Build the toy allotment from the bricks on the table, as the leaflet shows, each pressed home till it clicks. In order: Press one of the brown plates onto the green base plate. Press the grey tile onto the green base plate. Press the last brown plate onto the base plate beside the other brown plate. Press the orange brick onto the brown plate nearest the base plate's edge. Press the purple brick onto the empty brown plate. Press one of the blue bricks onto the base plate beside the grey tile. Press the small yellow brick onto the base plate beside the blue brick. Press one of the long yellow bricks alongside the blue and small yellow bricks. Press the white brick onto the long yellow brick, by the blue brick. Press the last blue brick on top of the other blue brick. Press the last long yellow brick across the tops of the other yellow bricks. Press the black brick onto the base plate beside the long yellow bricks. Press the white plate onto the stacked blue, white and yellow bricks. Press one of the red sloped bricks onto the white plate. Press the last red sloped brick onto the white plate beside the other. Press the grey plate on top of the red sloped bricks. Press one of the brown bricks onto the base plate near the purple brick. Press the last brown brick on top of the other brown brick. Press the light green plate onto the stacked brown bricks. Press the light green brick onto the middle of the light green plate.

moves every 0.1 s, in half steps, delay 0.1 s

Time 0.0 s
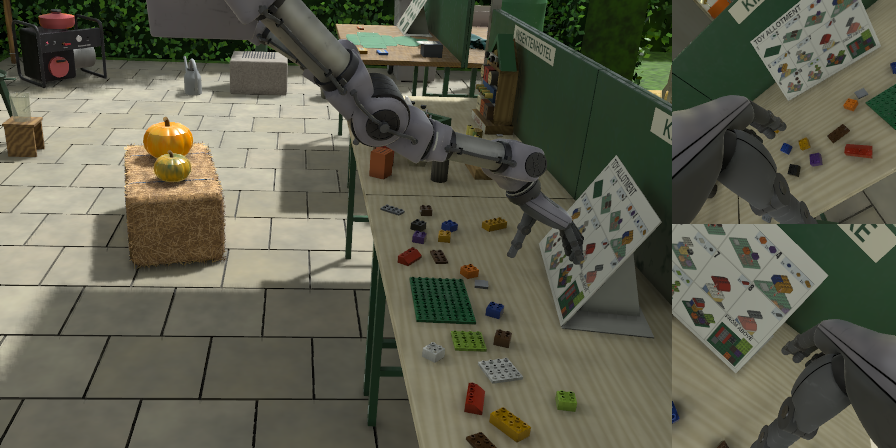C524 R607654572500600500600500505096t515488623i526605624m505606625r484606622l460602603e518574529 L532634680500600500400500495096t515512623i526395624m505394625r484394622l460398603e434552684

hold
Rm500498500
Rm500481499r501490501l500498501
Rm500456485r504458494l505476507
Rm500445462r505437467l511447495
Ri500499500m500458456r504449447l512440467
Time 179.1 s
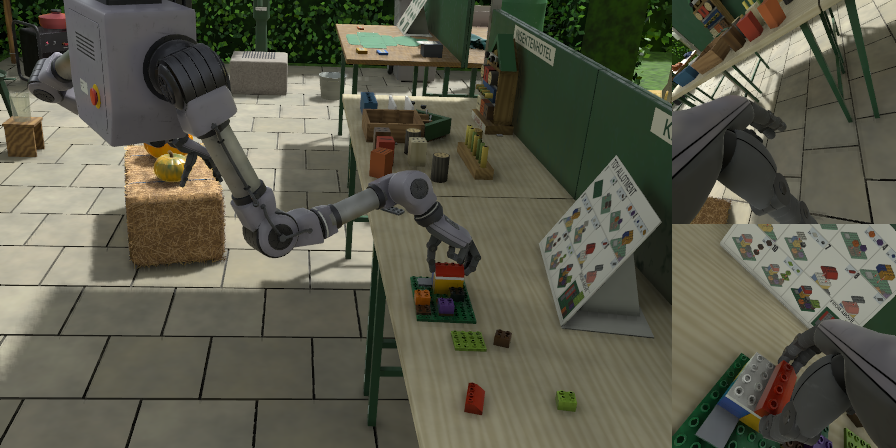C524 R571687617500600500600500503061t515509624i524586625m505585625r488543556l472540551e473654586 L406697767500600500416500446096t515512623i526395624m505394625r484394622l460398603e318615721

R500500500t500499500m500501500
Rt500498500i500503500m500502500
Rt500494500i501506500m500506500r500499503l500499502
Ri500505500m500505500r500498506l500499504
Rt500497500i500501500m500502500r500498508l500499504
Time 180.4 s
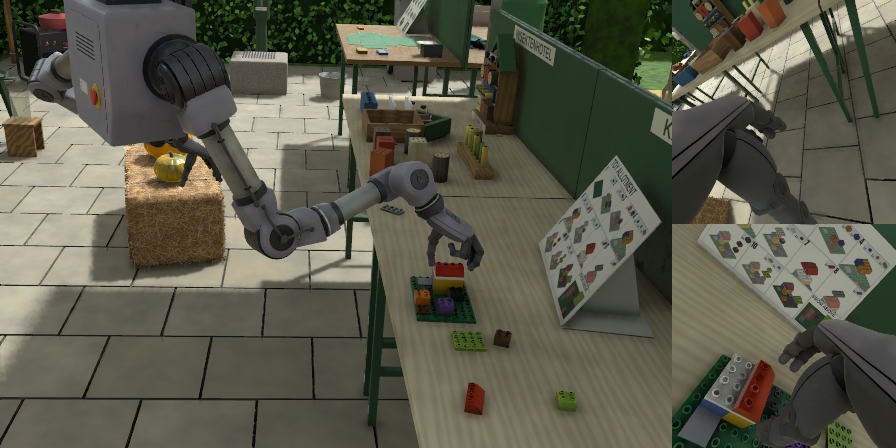C524 R571681611500600500600500491069t515505624i524589625m505589625r489540566l473538559e474654583 L406697767500600500416500446096t515512623i526395624m505394625r484394622l460398603e318615721

R498500424500540500500
R500500423500540500500
R500500421500540500500
R500500423498540500500
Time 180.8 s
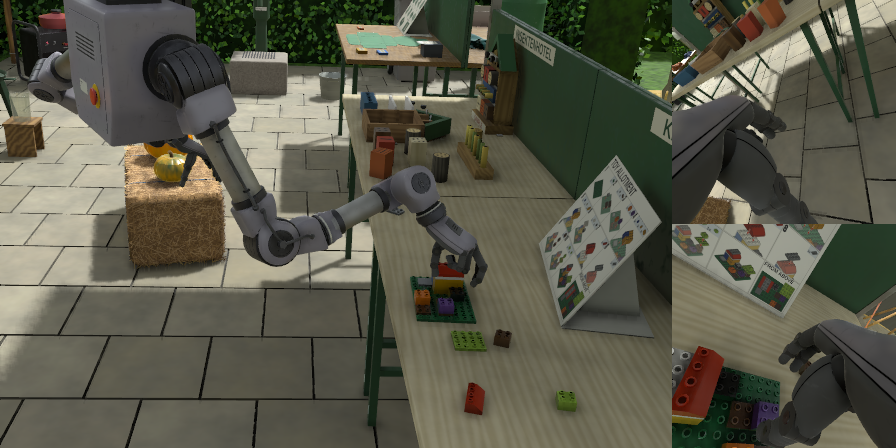C524 R571681595500600500593500463069t515505624i524589625m505589625r489540566l473538559e475654573 L406697767500600500416500446096t515512623i526395624m505394625r484394622l460398603e318615721

R500500421498540502500
R500500423500540500500
R498500424500540500500
R498502422498540500500
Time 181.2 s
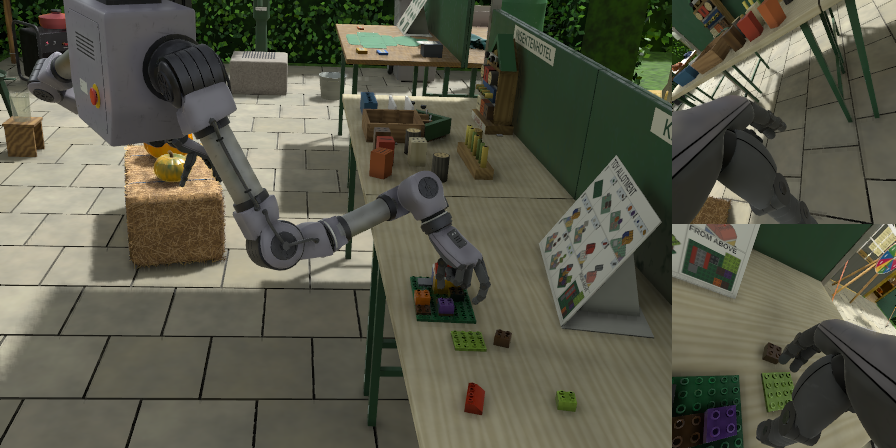C524 R571681579500600500578500438069t515505624i524589625m505589625r489540566l473538559e477652564 L406697767500600500416500446096t515512623i526395624m505394625r484394622l460398603e318615721

R498500424498540500500
R500500425500538500500
R500500423500540500500
R500500421500540502500
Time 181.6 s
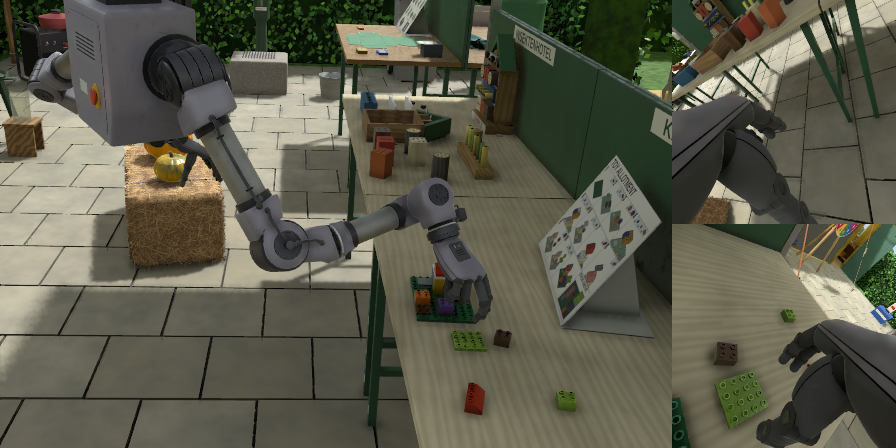C524 R571681563500600500557500418069t515505624i524589625m505589625r489540566l473538559e480648556 L406697767500600500416500446096t515512623i526395624m505394625r484394622l460398603e318615721

R498498424500540502500
R500498421500540500500
R500500421498540500500
R498500422498540500500
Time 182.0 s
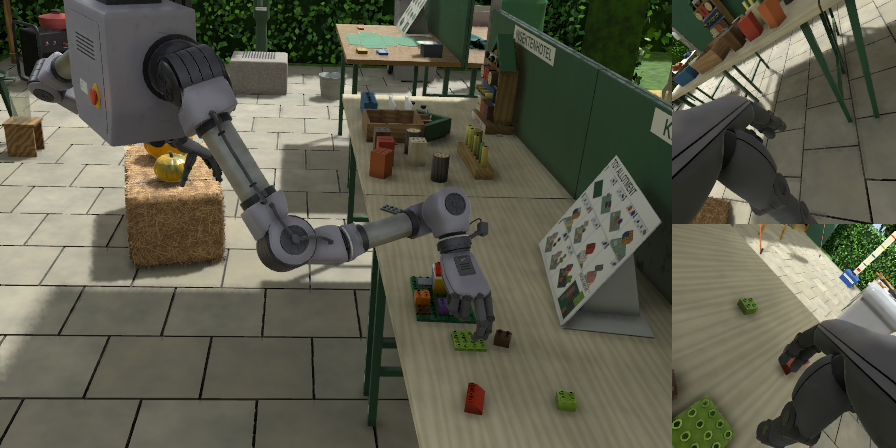C524 R571681547500600501531501405069t515505624i524589625m505589625r489540566l473538559e484643548 L406697767500600500416500446096t515512623i526395624m505394625r484394622l460398603e318615721

R498500424500540500500
R498500422500540500500
R500500423500538500500
R501508429498536500500
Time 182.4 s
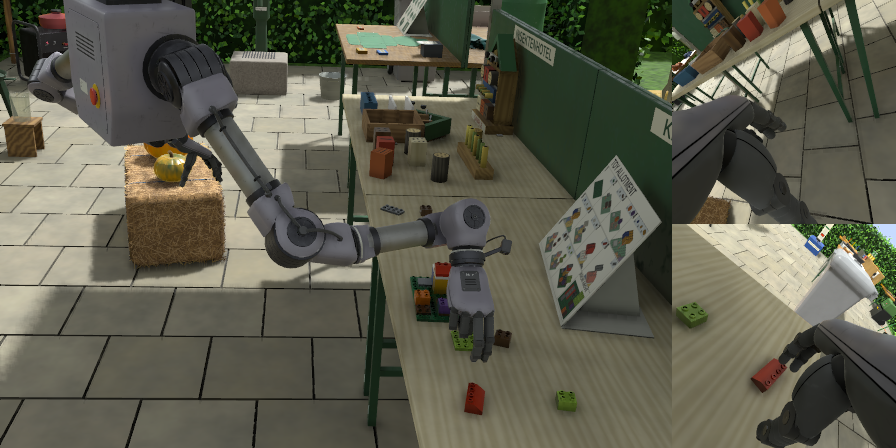C524 R570681532500600501506501400069t515505624i524589625m505589625r489540566l473538559e488637543 L406697767500600500416500446096t515512623i526395624m505394625r484394622l460398603e318615721

R499520442498532500500
R499534460500522500500
R499542474500512500500
R499536490498506500500
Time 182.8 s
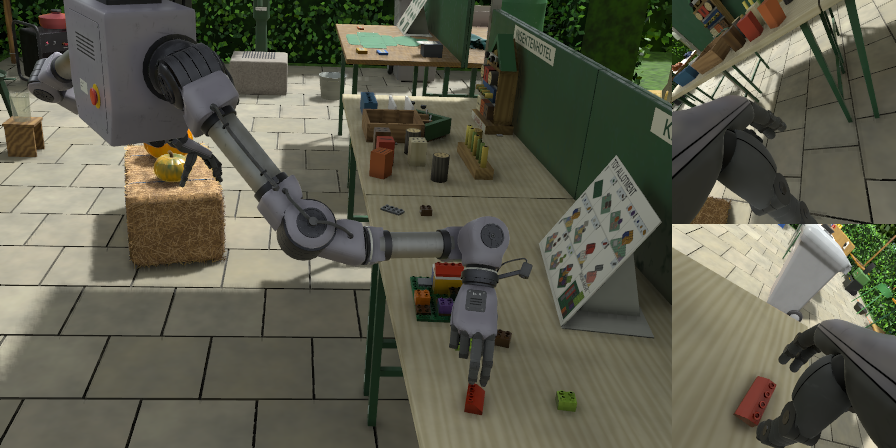C524 R570685518500600501480501402069t515505624i524589625m505589625r489540566l473538559e493633544 L406697767500600500416500446096t515512623i526395624m505394625r484394622l460398603e318615721

R500524498
R500512502
hold
hold
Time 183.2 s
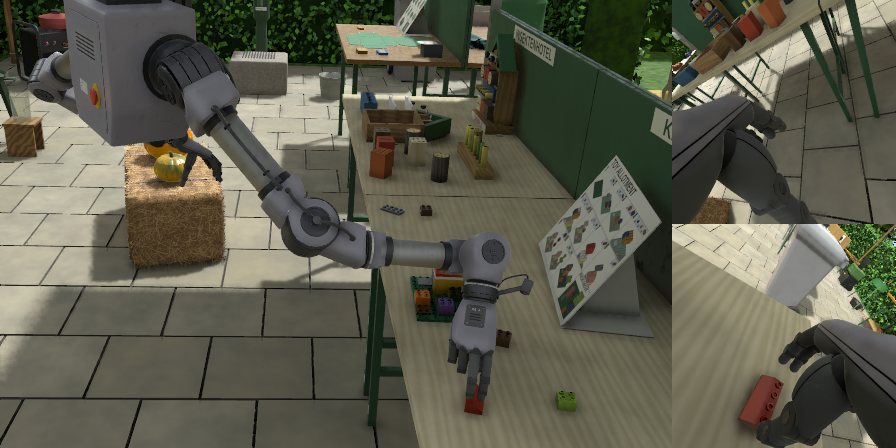C524 R570691516500600500478500403069t515505624i524589625m505589625r489540566l473538559e494634547 L406697767500600500416500446096t515512623i526395624m505394625r484394622l460398603e318615721

hold
R500508500
R500516500
R498526502
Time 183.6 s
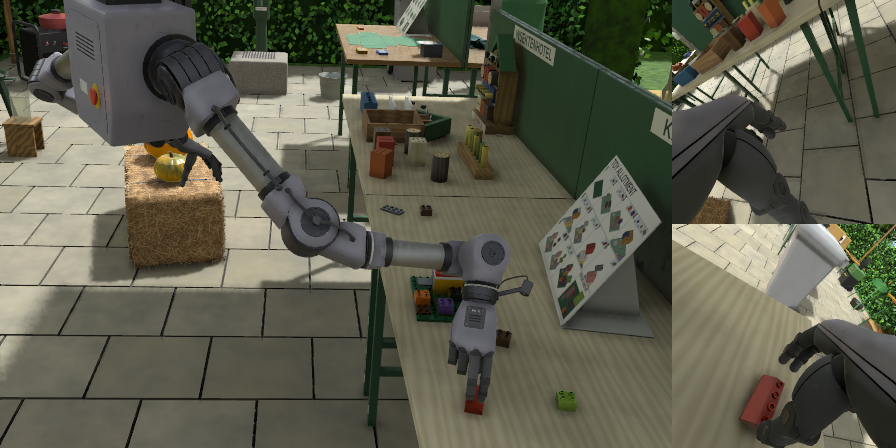C524 R570692516500600500478500403069t515505624i524589625m505589625r489540566l473538559e494634547 L406697767500600500416500446096t515512623i526395624m505394625r484394622l460398603e318615721

R498530502
R498532502
R498526500t500503500i500497500m500498500
R500518500t500506500i499494500m500495500
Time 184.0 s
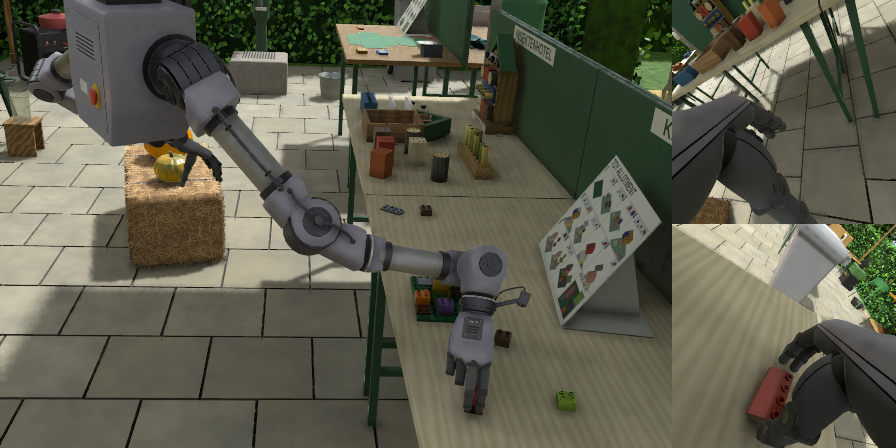C524 R570697517500600500478500403069t515505624i524589625m505589625r489540566l473538559e494635550 L406697767500600500416500446096t515512623i526395624m505394625r484394622l460398603e318615721

R500510500m500495500
R500504500t500505500i499494500m500495500
R500502500t499500500i500499500m500495500
Rt500508500i500496500m500497500r500500499
R500502502502500500500t501523498i499490500m500492499r500500497l500500498
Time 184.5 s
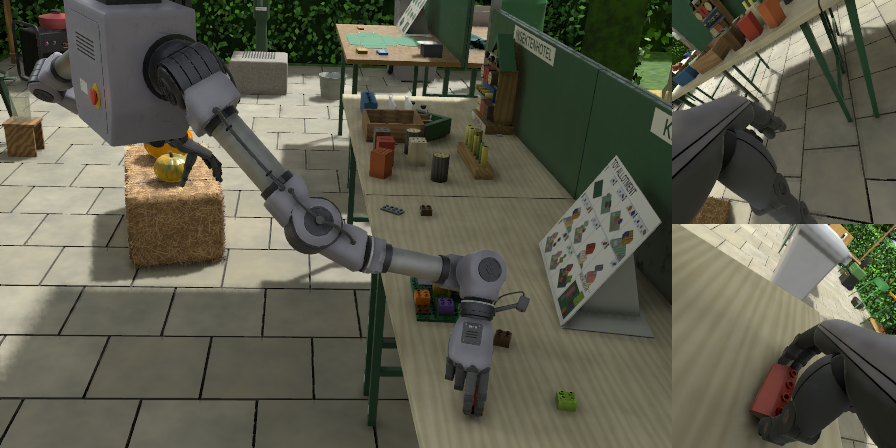C524 R570699517500600500478500403061t515508624i524584625m505584625r489540566l473538559e495635552 L406697767500600500416500446096t515512623i526395624m505394625r484394622l460398603e318615721

Rt503536493i499483498m500486496
Rt503537492i499481498m500483496r500500497l500500497
Rt503538491i498480497m500482495r500500497
Rm500482496l500500498
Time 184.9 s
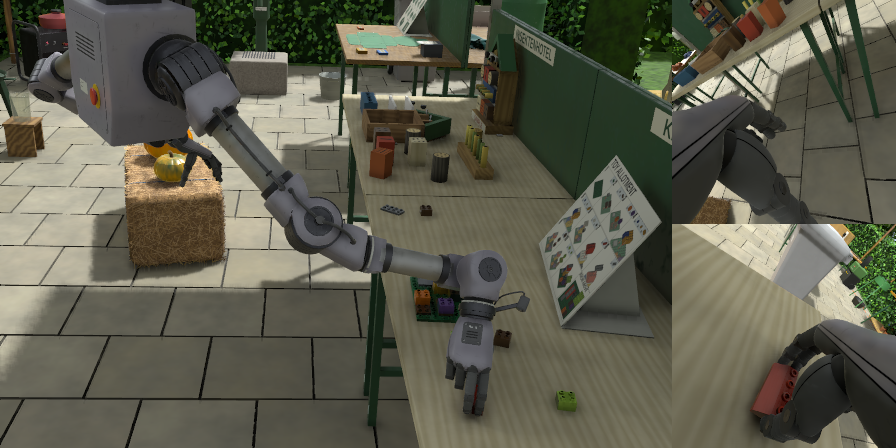C524 R570700517500600500478500403057t515511624i524584625m505583625r489540563l473538557e495635551 L406697767500600500416500446096t515512623i526395624m505394625r484394622l460398603e318615721

Rr500500497l500500498
Rt504537491l500500498
R500500500r500501497l500501498
R498488500
R498468500r500501498l500501498
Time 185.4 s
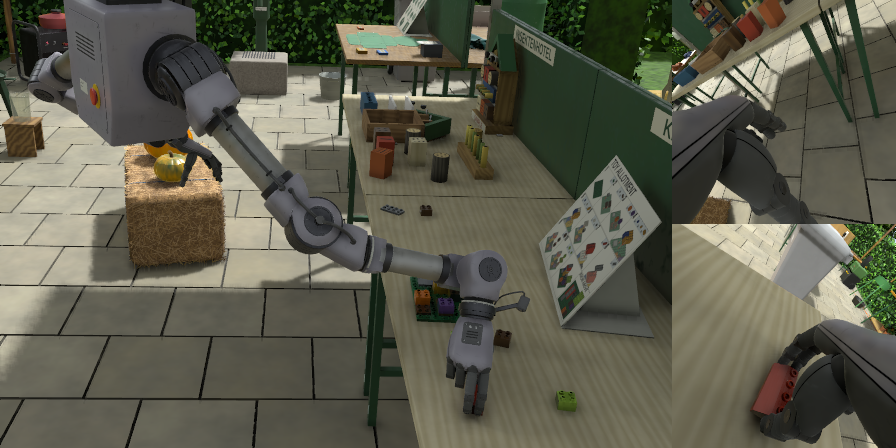C524 R570699517500600501478501403057t514511624i524584625m505583625r488541559l473538554e495635551 L406697767500600500416500446096t515512623i526395624m505394625r484394622l460398603e318615721

R501438506500496500500
R502414514500492500500r500501498l500501498
R503410538500482500500
R501422558500472500500
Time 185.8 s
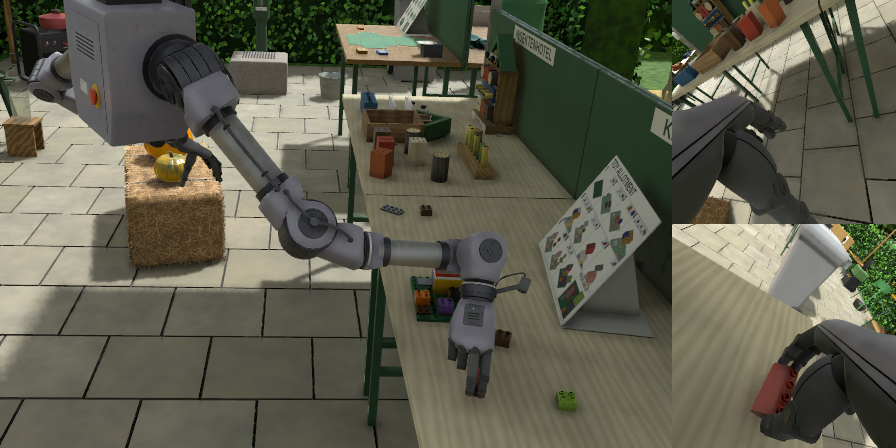C524 R570688518500600500480500402057t514511624i524584625m505583625r488542557l473539552e492634545 L406697767500600500416500446096t515512623i526395624m505394625r484394622l460398603e318615721

R500450575500464502500
R501474583500460502500
R501494585500460500500
R501500587502460500500
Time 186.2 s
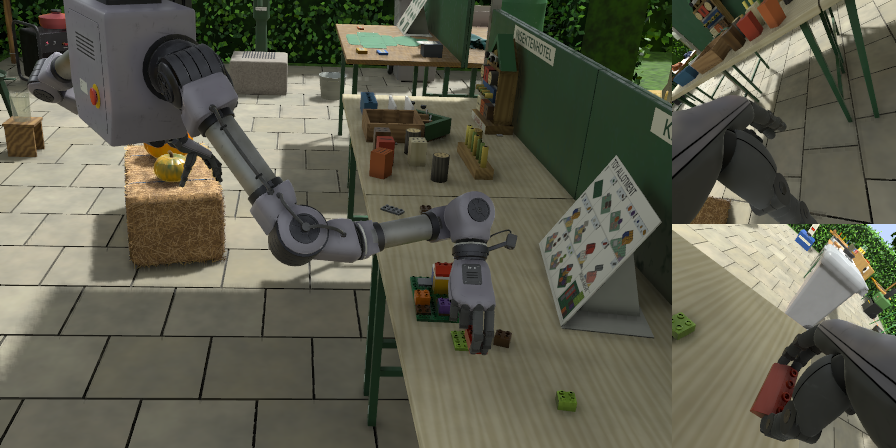C524 R570677530500600500500500400057t514511624i524584625m505583625r488542556l472539551e488637543 L406697767500600500416500446096t515512623i526395624m505394625r484394622l460398603e318615721

R501500587502458500500
R503500584500460500500
R503500584500460500500
R501502585500458500500t505537491r500501500l500501500
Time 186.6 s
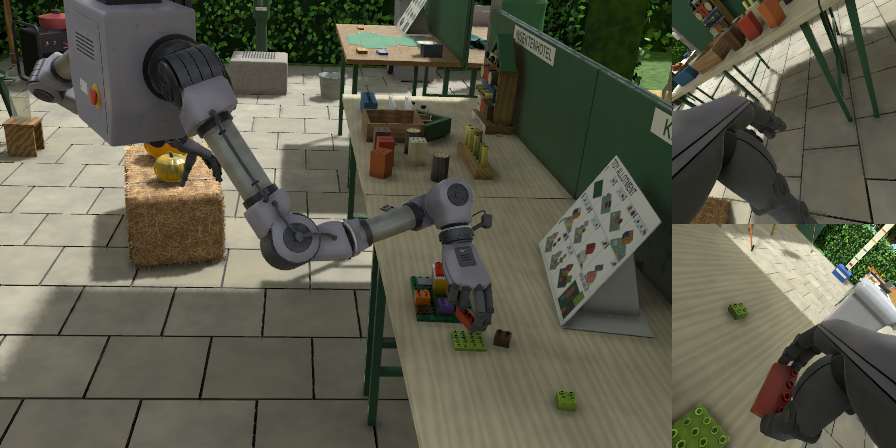C524 R570676550500600500533500406057t514511624i524584625m505583625r488542556l472539551e484643550 L406697767500600500416500446096t515512623i526395624m505394625r484394622l460398603e318615721

R503500584502458500500
R501500585502460500500
R503500584500460500500
R501502585500458500500
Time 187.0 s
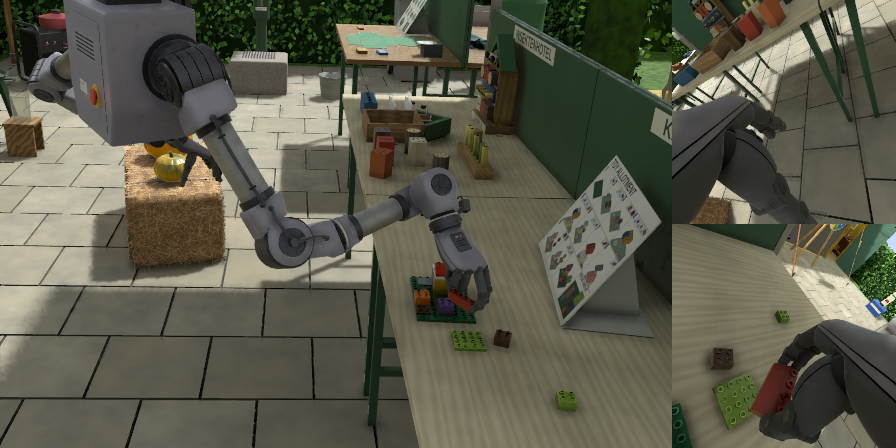C524 R571676568500600500559500419057t515511624i524584625m505583625r488543556l472540551e481648560 L406697767500600500416500446096t515512623i526395624m505394625r484394622l460398603e318615721

R501502585500458500500
R503500582502460500500
R503500584502460500500
R503500584500460500500
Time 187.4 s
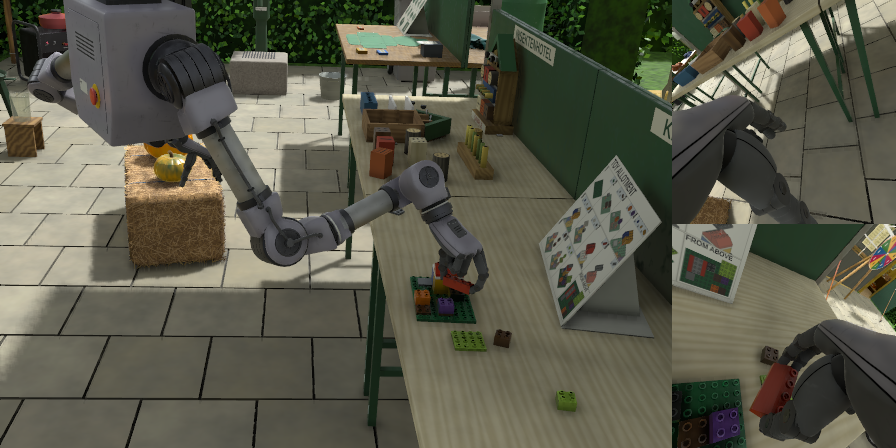C524 R571677583500600500578500437057t515511624i524584625m505583625r488543556l472540551e478652570 L406697767500600500416500446096t515512623i526395624m505394625r484394622l460398603e318615721

R501500585500460500500
R501500583502460500500
R501500583502460500500
R501500583500460500500
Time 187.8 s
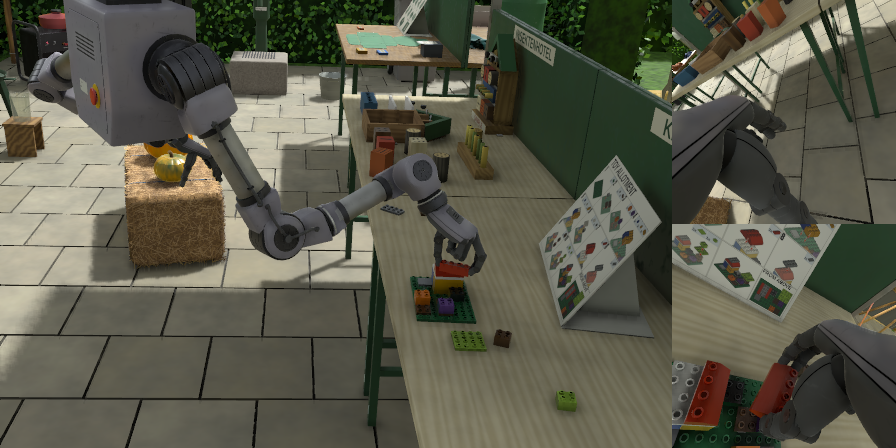C524 R571677601499600500593500462057t515511624i524584625m505583625r488543556l472540551e476653581 L406697767500600500416500446096t515512623i526395624m505394625r484394622l460398603e318615721

R502500580500462500500
R502504574500464500500
R501508556502472500500
R501514536502482500500
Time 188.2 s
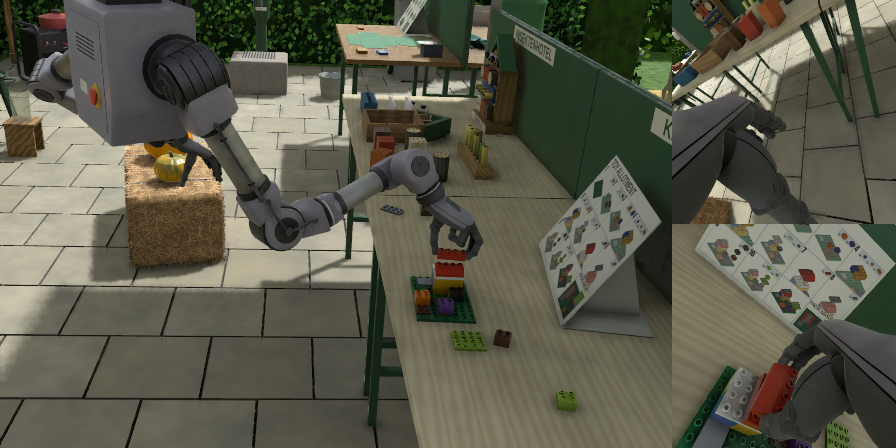C524 R572677618499600499599501490057t515511624i524584625m505583625r488543556l472540551e476652591 L406697767500600500416500446096t515512623i526395624m505394625r484394622l460398603e318615721

R500514518502490500500
R501512508
R500506500500500500500
hold
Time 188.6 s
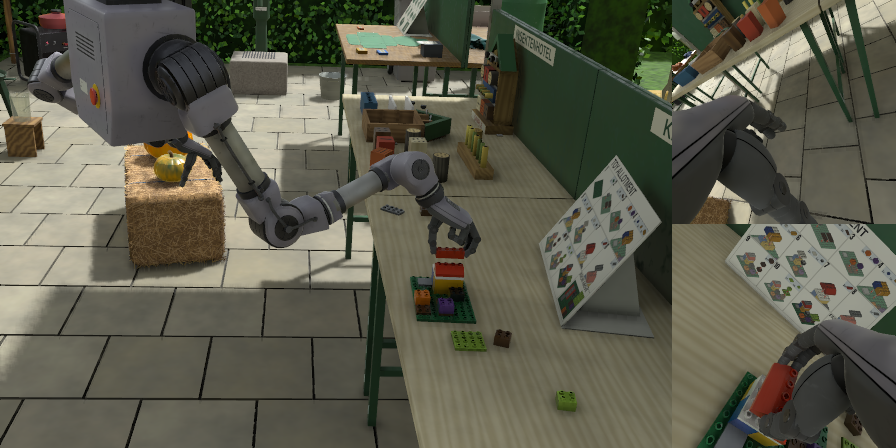C524 R572679625500600500600500502057t515511624i524584625m505583625r488543556l472540551e475652593 L406697767500600500416500446096t515512623i526395624m505394625r484394622l460398603e318615721

hold
hold
R500506500
R500512500502500500500
R498518500
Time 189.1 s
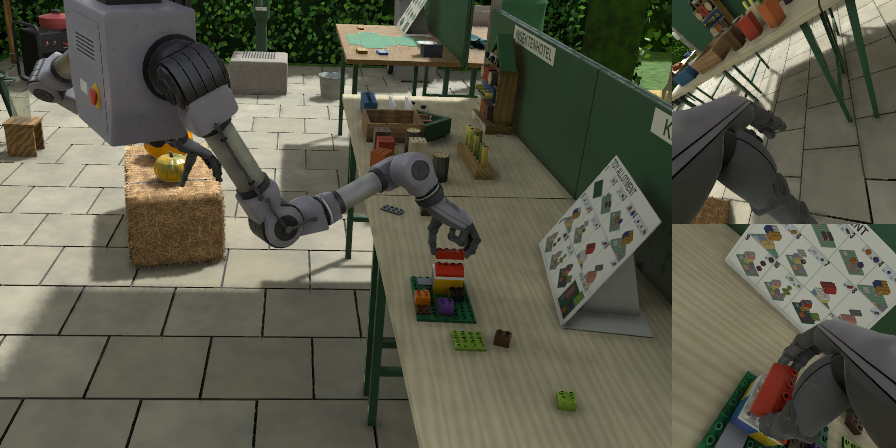C524 R572680624500600500600500502057t515511624i524584625m505583625r488543556l472540551e475652593 L406697767500600500416500446096t515512623i526395624m505394625r484394622l460398603e318615721

R498520498502498500500
R500520500
R500518500
R500512498
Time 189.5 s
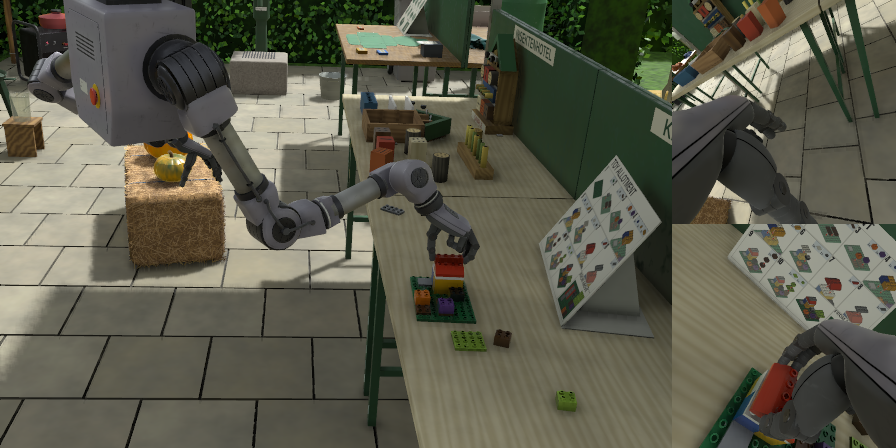C524 R572683624500600501600500503057t515511624i524584625m505583625r488543556l472540551e474653592 L406697767500600500416500446096t515512623i526395624m505394625r484394622l460398603e318615721

R500508498
R500506498
R500506500
hold
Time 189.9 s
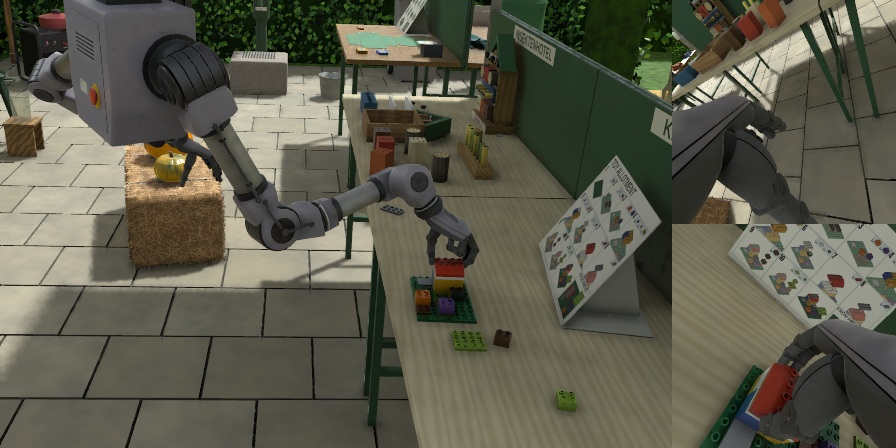C524 R572686624500600501600500503057t516511625i524584625m505583625r488543556l472540551e474653592 L406697767500600500416500446096t515512623i526395624m505394625r484394622l460398603e318615721

hold
R498506498
R498510498
R496516499
R494522497
R490526497
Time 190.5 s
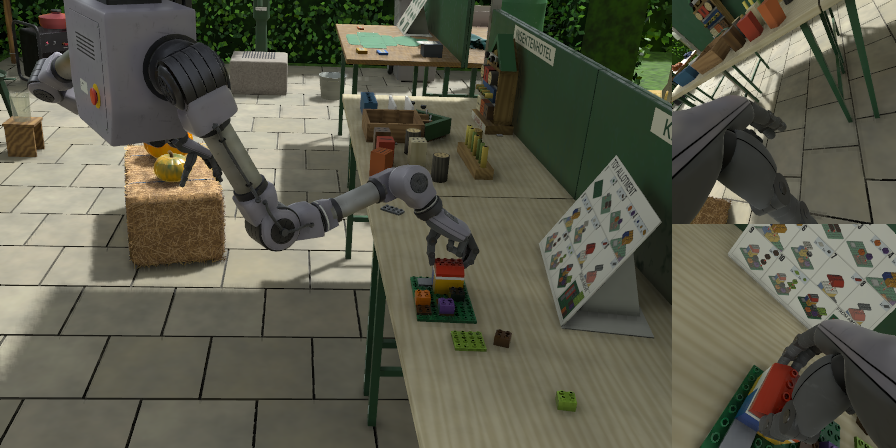C524 R572686624500600502600500503057t516510624i524583625m505583625r488543556l472540551e473653592 L406697767500600500416500446096t515512623i526395624m505394625r484394622l460398603e318615721

R487532496
R487534496t502538491
R487534496
hold
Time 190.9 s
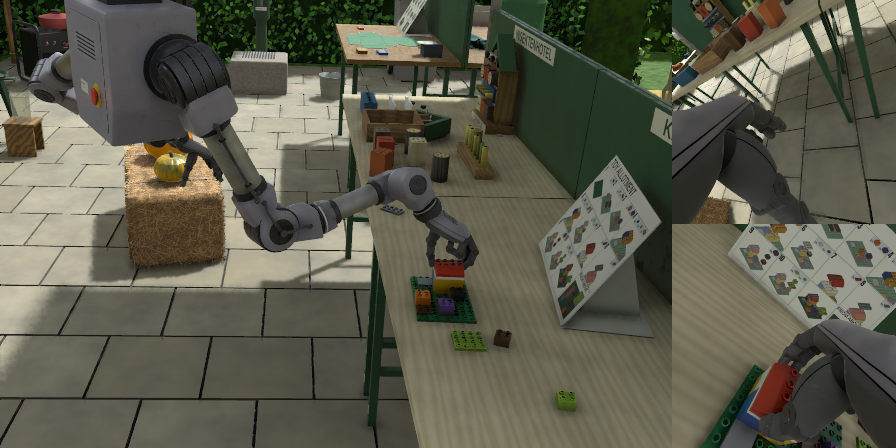C524 R572687624501600502600499503057t515510624i524583625m505582625r488543556l472540551e472654591 L406697767500600500416500446096t515512623i526395624m505394625r484394622l460398603e318615720

R485532496
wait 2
R489524495
R492518497t502529495i499486499m500487498
R496512499t500510500i500495500m500495500
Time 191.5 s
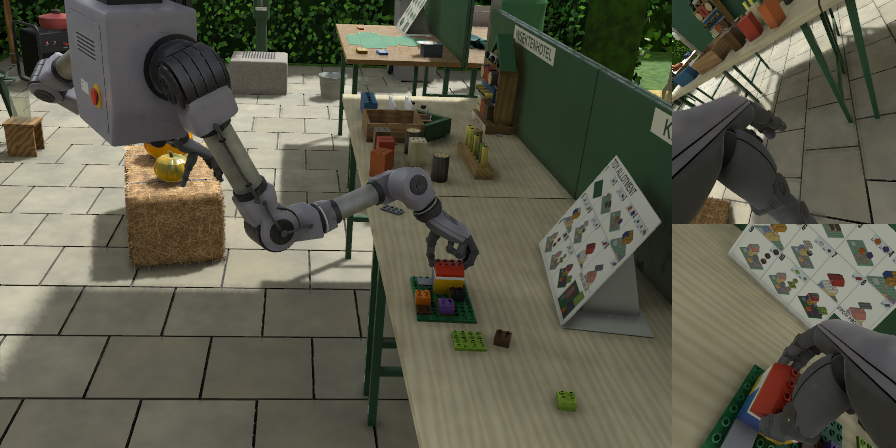C524 R572687624501600502600499502057t515511624i524583625m505583625r488543556l472540551e473654591 L406697767500600500416500446096t515512623i526395624m505394625r484394622l460398603e319615720

R498506498t500499500i500501500m500500501
R498504500m500501500
R498502500i500501500
R500500500t500500499m500501499
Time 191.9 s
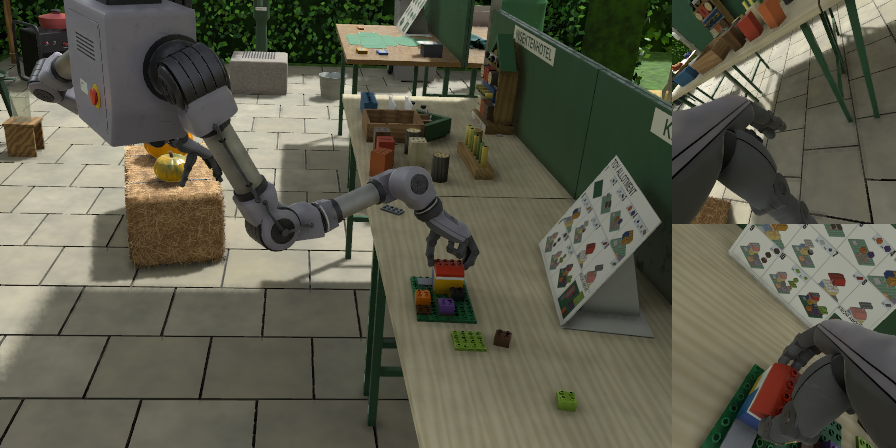C524 R572687624500600501600500502061t515508624i524585625m505585625r488543556l472540551e473653592 L406697767500600500416500446096t515512623i526395624m505394625r484394622l460398603e318615721

Rt500497500i500502500m500502500
Rt500493500i501506500m500506500r500499503l500499502
Rt500495500r500497506l500499504
Rt500499500i500502500m500503500r500497507l500499504
Ri500498500m500499500r500498506l500499505
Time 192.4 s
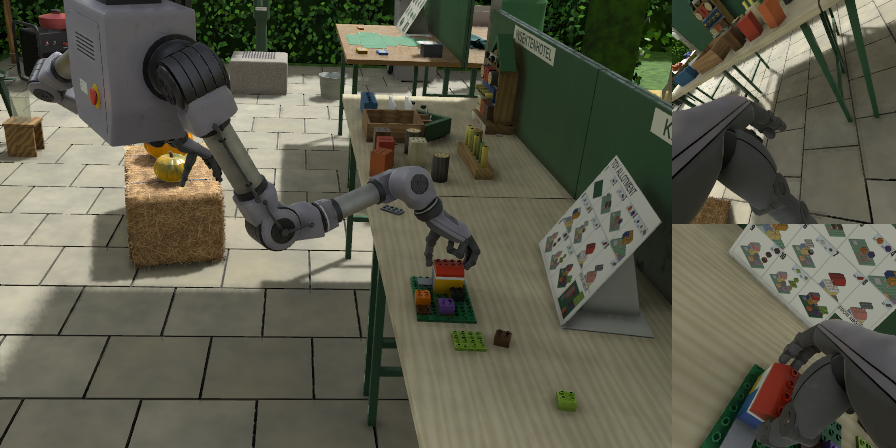C524 R572687624500600501600500503072t515503624i524590625m505590625r488542559l472540553e474653592 L406697767500600500416500446096t515512623i526395624m505394625r484394622l460398603e318615721

R500492500t500502500r500500504
R500484500r500500503l500499503
R500470500l500499502
R500462500
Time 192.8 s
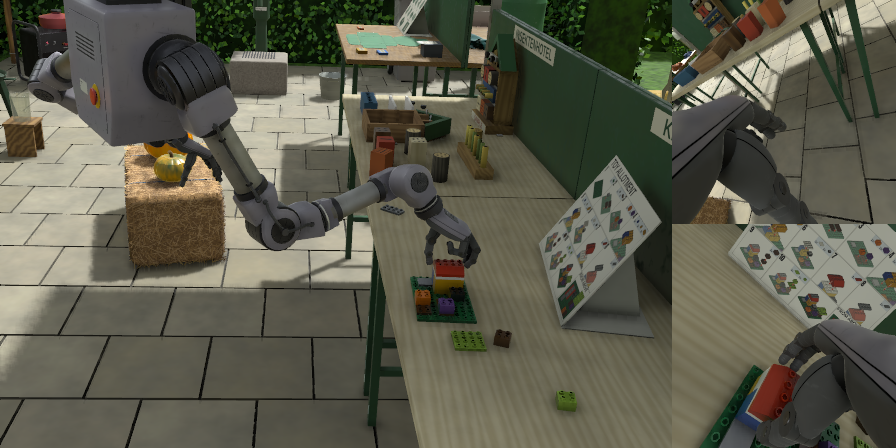C524 R572685624500600501600500503069t515504624i524589625m505589625r489540565l473538558e474653592 L406697767500600500416500446096t515512623i526395624m505394625r484394622l460398603e318615721

R500464500
R500476500
hold
R500496500
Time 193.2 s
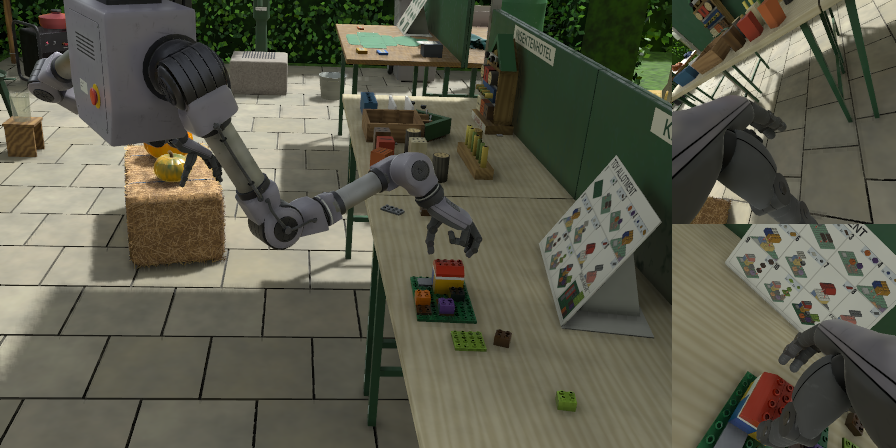C524 R572679624500600501600500503069t515505624i524589625m505589625r489540566l473538559e475652592 L406697767500600500416500446096t515512623i526395624m505394625r484394622l460398603e318615721

hold
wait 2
Rt500499501i500502501m500494499
Rt500493501i501508501m500475490
Rt500487500i501510501m500461472
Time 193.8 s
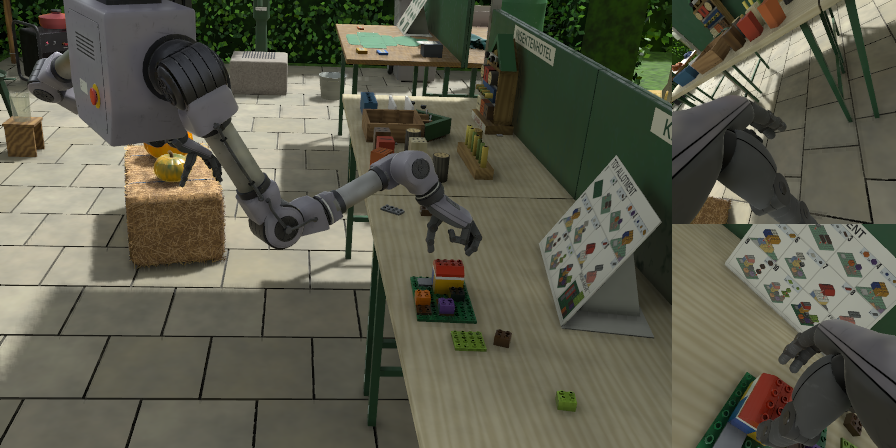C524 R572678624500600501600500503069t515504624i524589625m505588625r489540566l473538559e475652592 L406697767500600500416500446096t515512623i526395624m505394625r484394622l460398603e318615721

Rt500486498i501511499m500464458
Rt500490498i501508498m500480465
hold
Rm500498493
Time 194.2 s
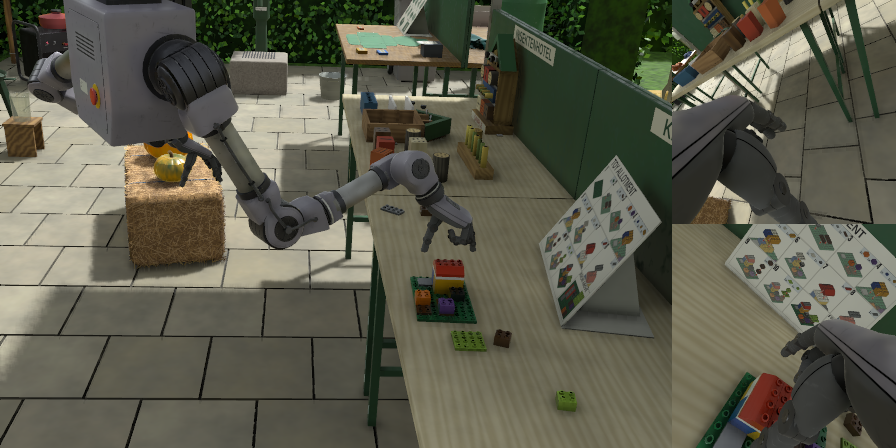C524 R572678624500600501600500503069t515489623i526603625m505544581r489540566l473538559e475652592 L406697767500600500416500446096t515512623i526395624m505394625r484394622l460398603e318615721

Ri500501500m500500494
Rt500507502i499495502
R498500500500506500500t500510502i499490502
R494500499500512500500t500513501i499487501
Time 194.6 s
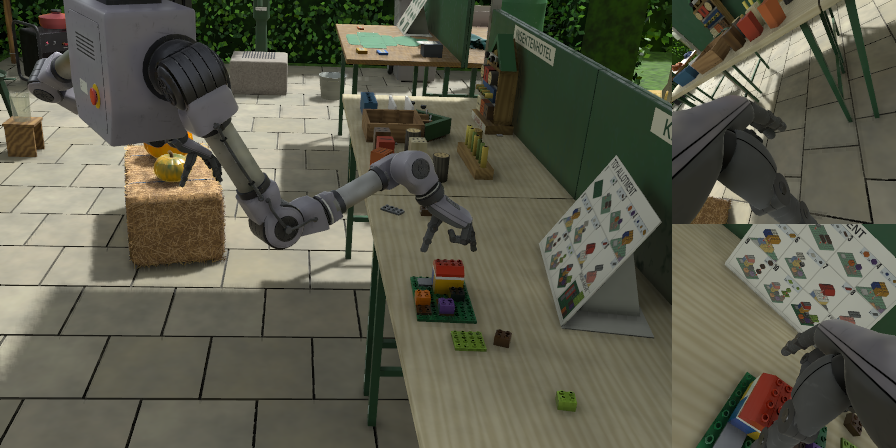C524 R572678624500600501600500502067t515491624i526602625m505544574r489540566l473538559e475652592 L406697767500600500416500446096t515512623i526395624m505394625r484394622l460398603e318615721

R490500497500522500500t500512498i499489498
R485500496500530500500t500510494i499491494
R483500496500536500500t500509490i499491490
R481502496498540500500t500505493i500495493
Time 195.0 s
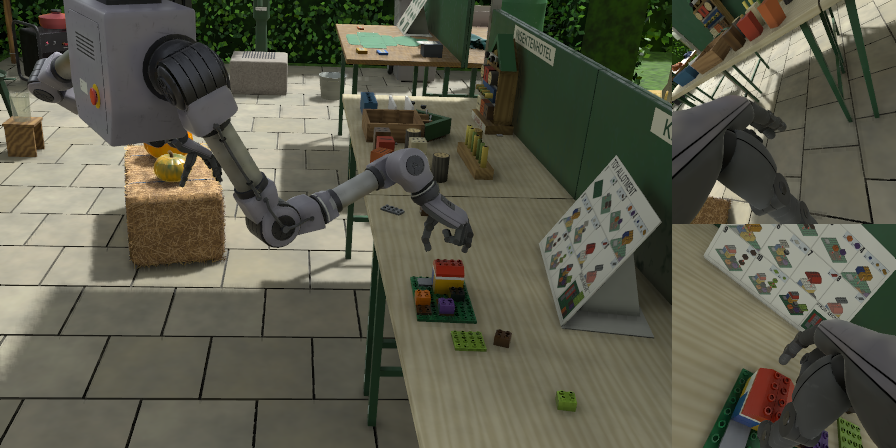C524 R569678623500600502599500485043t515507621i524586622m505544574r489540566l473538559e474652595 L406697767500600500416500446096t515512623i526395624m505394625r484394622l460398603e318615721

R481502494498540498500t500504493i500496493
R483500494498540498500t500502500i500498500
R481500494498540500500t500508499i499492498m500500498r500500498l500500498
R483500496500540500500t500501498i500500499m500499500r500500501l500500501
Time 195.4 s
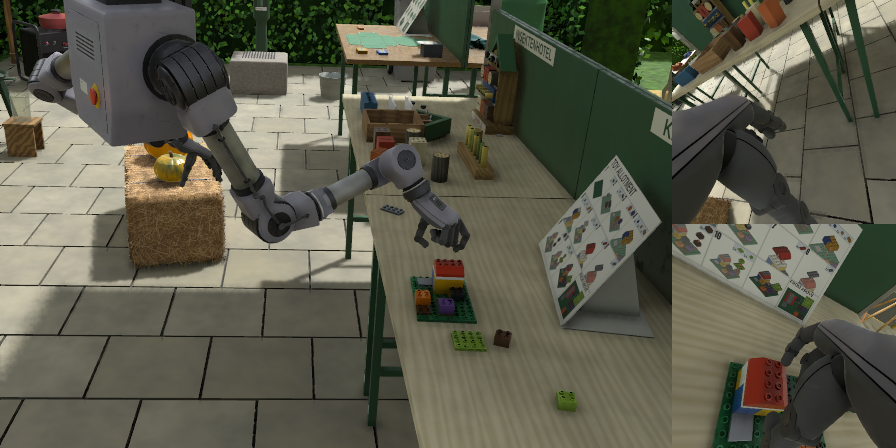C524 R565678622501600501590499457035t515512615i524580616m505544574r489540566l473538559e471652600 L406697767500600500416500446096t515512623i526395624m505394625r484394622l460398603e318615721

R483500496500540500500t500504498i500497498m500500499r500500499l500500499
R481500494498540500500t501507498i500494498m500500497r500500497l500500498
R481500494498540502500t500498500i500501500m500500501r500500501l500500501
R483500496500538502500t500496499i501504499r500500502
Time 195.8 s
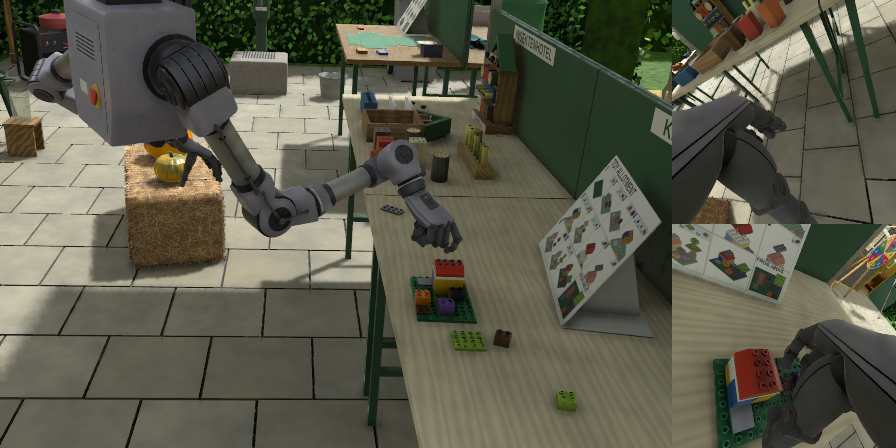C524 R562678621501600500574499433025t516519612i523574613m505544571r489540564l473538557e471651605 L406697767500600500416500446096t515512623i526395624m505394625r484394622l460398603e318615721

R483500496500536500500l500500502
R483502496498534500500
R487508496498528500500
R494514497498518500500
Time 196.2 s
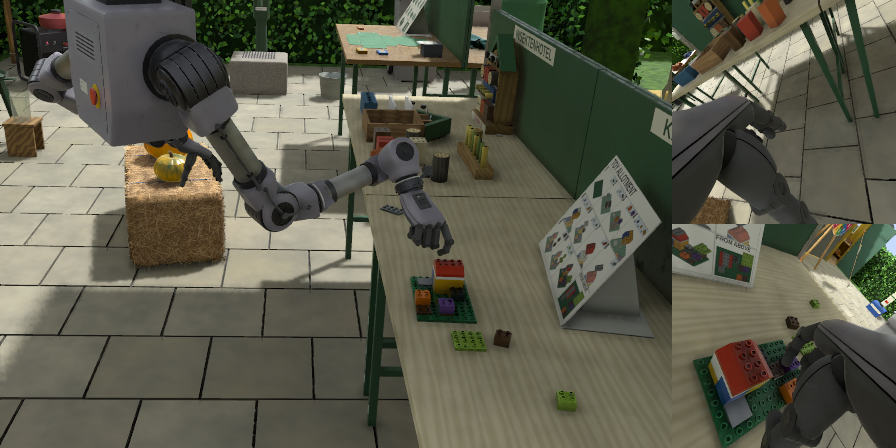C524 R558678620501600499554499416033t516513612i524580613m505543574r489540566l473538560e472649608 L406697767500600500416500446096t515512623i526395624m505394625r484394622l460398603e318615721

R496516499500510500500
R498514500
hold
hold
